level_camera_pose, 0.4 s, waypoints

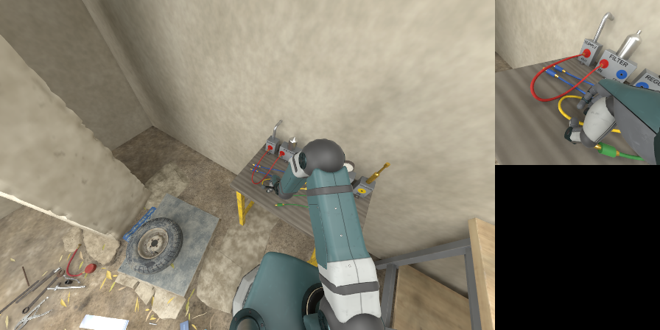R 123 838 492, -33 94 11, 32 0 95, 11, tips 17 28 107, 17 66 108, 7 43 74. Base. Camera 856, 0 79 61, 100 0 0
R531709373467594511532500595011t500500500i500500500m500500500 B500500500

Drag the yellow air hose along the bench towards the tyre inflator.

R527716374467594510529500596011
